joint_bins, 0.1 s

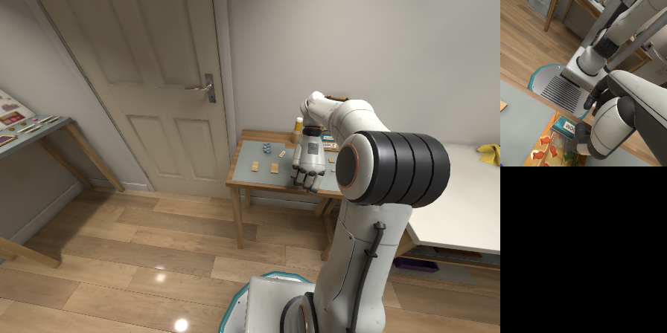R joints -1 19 89 -53 141 129, 481 -9 28, 0 0 -100, -100 4 0, 20, tips 24 37 157, 24 95 157, 9 62 105, -14 57 94, -31 55 84. Torso joints 247. Base. Camera 24 166 536, 72 9 -69, 12 -99 0

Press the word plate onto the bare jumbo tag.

125 124 129 117 134 114 71 126 125 134 127 132 136 128 128 128 128 128 128 128 128 128 128 128 128 128
